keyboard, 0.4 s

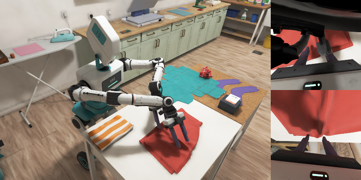R 305 884 710, 39 77 -50, 82 -5 58, 60. L 209 893 860, 27 89 -36, -82 2 -57, 60. Base. Camera 1099, 2 59 81, 100 -3 0

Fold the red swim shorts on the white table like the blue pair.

R> a29 r18 s1 i5 e10 l1 L> a2 r3 w1 i4 e11
